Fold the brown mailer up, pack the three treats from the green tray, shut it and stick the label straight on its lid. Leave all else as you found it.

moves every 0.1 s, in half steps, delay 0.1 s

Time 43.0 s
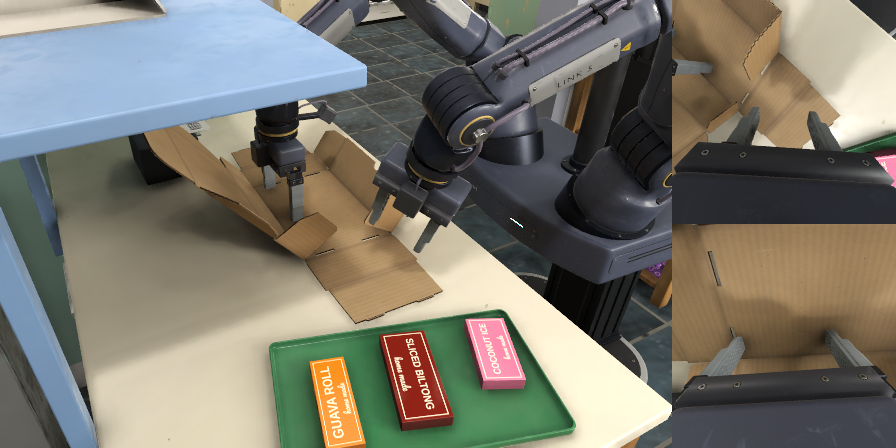C535 R475635459499600499546500411109e521550518 L520618411476594524580533450064e603528410

L486520461443546522500
L485524460446544521500
L488538467458534516500
L493550474469524511500
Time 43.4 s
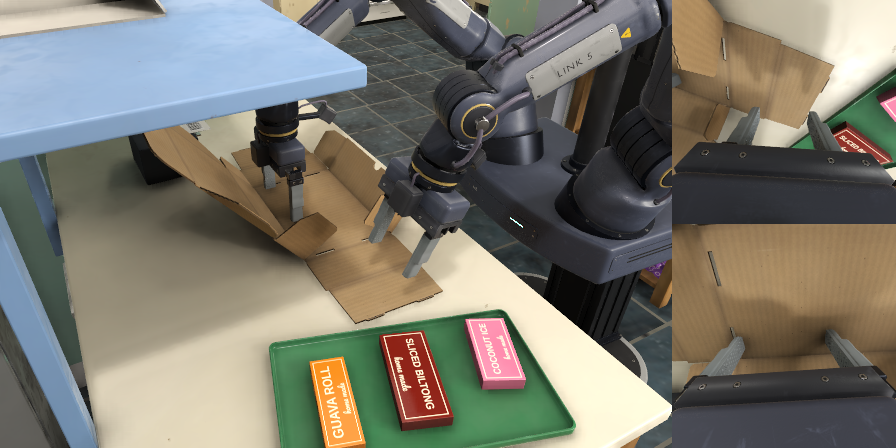C535 R475635459499600499546500411109e521550518 L517622402465593496554517418064e604526413

L498538487484512505500
hold
hold
hold
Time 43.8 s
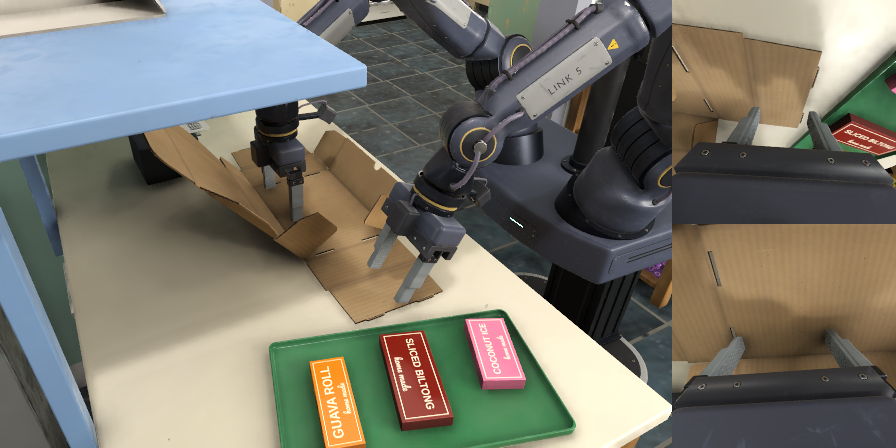C535 R475635459499600500546500411109e521550518 L516629399459590487544507411064e601527414

hold
hold
L503498499
hold
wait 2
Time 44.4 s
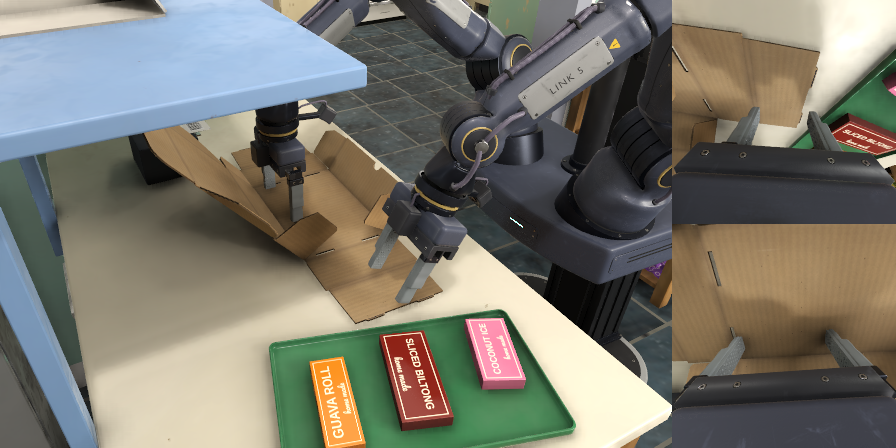C535 R475635459499600499546500411109e521550518 L516629398459591487544508411064e601527414

R505518507 L497518501
R505522507 L496532500
R505524507 L495532502
R505526507 L496516507
L493506512
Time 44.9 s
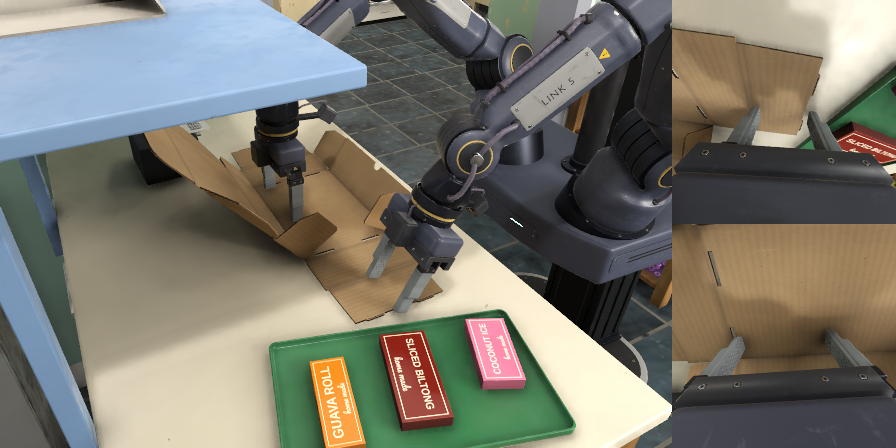C535 R475635459499600499546500411109e521550518 L515634398460591487544507411064e597528413

R506528505 L492504519
L492504520502502501500
L493502514
L493498514
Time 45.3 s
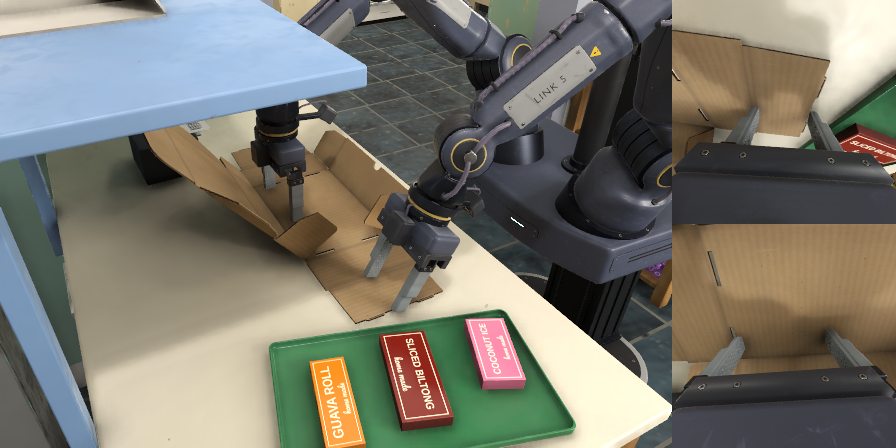C535 R475635459499600499546500411109e521550518 L515634399460591486545506411066e596528415

L493492514
L493484514
L493478514
L492476516
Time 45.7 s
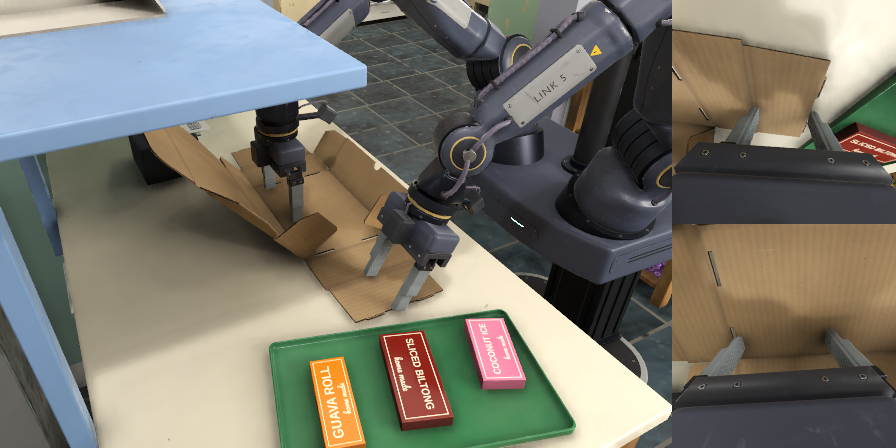C535 R475635459499600499546500411109e521550518 L515633399460591486545506411066e596528415

L490474519
L488468523
L485464528
L482464534
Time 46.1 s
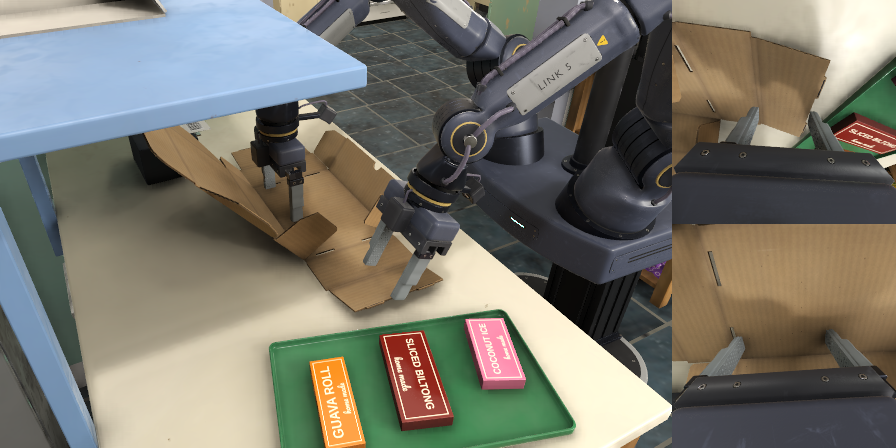C535 R475635459499600499546500411109e521550518 L514628400460591486545506411066e599527416

R506526505 L481466540
R506522505 L478472547
R506516505 L476480551
L475488552
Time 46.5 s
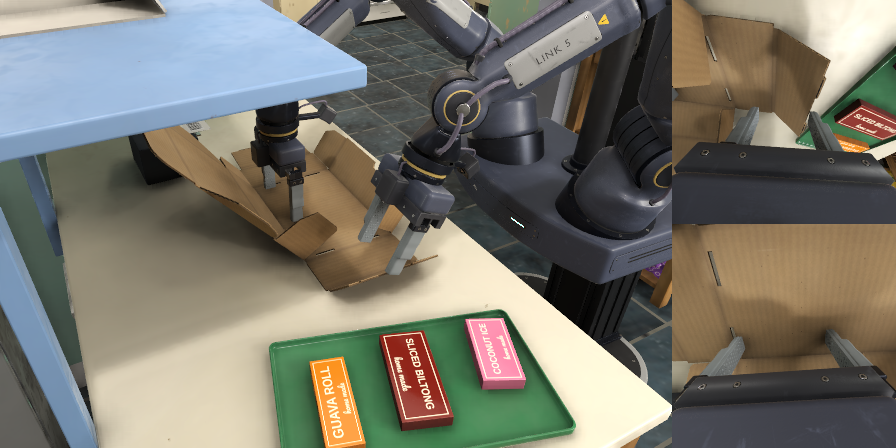C535 R475635459499600499546500411109e521550518 L512621405460591485545505411067e601525418

L474496554
L475506552
L480506539
L502474501
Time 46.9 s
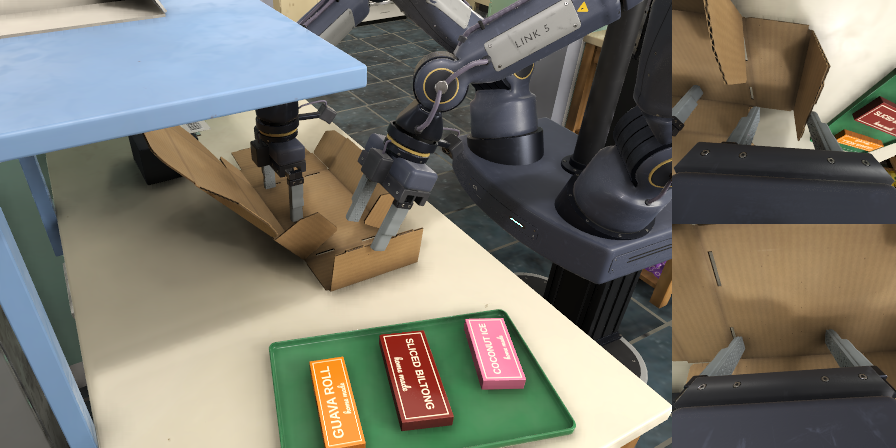C535 R475635459499600500546500411109e521550518 L508619414460591486544506411064e598525421

L520450465
L521458464
L510482485
hold
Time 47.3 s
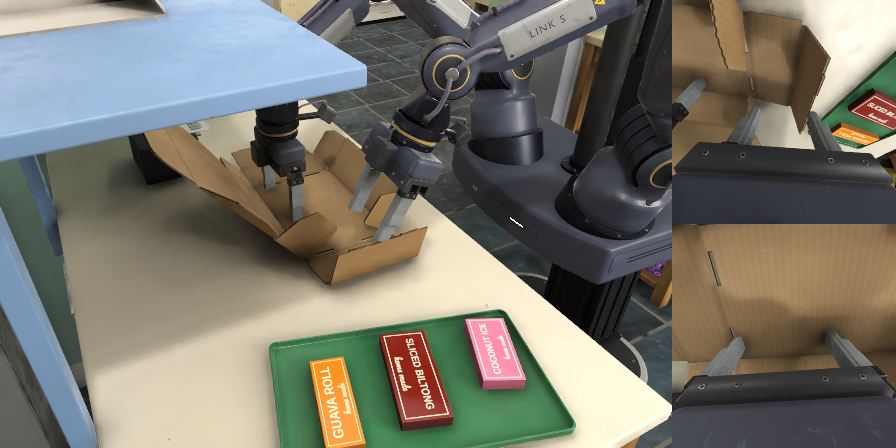C535 R475635460499600499546500411109e521550518 L509612410459590487544508411064e604524419

hold
hold
L523508460517502493460
L545520418535506485460
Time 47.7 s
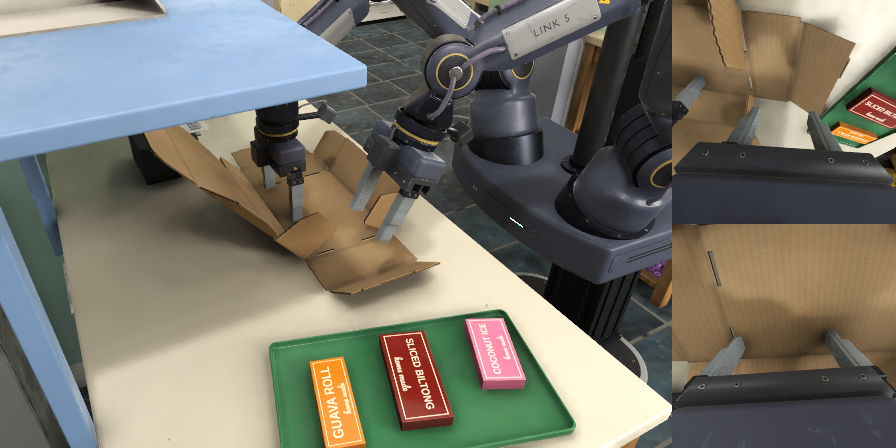C535 R475635460499600499546500411109e521550518 L510612410459591488544508410064e604524419

L558528390549508480460
L551534407548508482500
L533564441539506491460
L514592478528504499460
